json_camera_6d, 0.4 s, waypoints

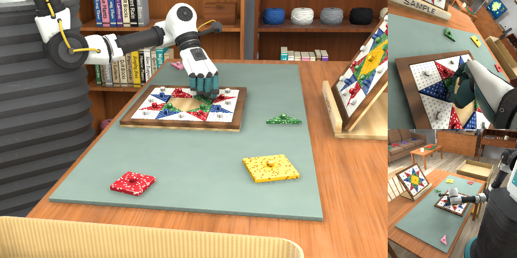R 33 -78 1187, 3 92 39, 47 33 -82, 3, tips 18 33 107, 19 58 108, 7 44 65, -10 43 58, -22 41 52. Base. Camera 414, -3 -92 -39
{"arm": {"position": [0.033, -0.078, 1.187], "rotation": [0.884, -0.205, 0.421, 0.467, 0.333, -0.819], "gripper": 0.003, "thumb": [0.018, 0.033, 0.107], "index": [0.019, 0.058, 0.108], "middle": [0.007, 0.044, 0.065], "ring": [-0.010, 0.043, 0.058], "little": [-0.022, 0.041, 0.052]}, "base": [0.000, 0.000, 0.000]}

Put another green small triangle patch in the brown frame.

{"arm": {"position": [0.035, -0.077, 1.189], "rotation": [0.883, -0.206, 0.421, 0.468, 0.334, -0.818], "gripper": 0.001, "thumb": [0.018, 0.033, 0.107], "index": [0.019, 0.057, 0.108], "middle": [0.007, 0.045, 0.065], "ring": [-0.010, 0.043, 0.058], "little": [-0.022, 0.041, 0.052]}, "base": [0.000, 0.000, 0.000]}
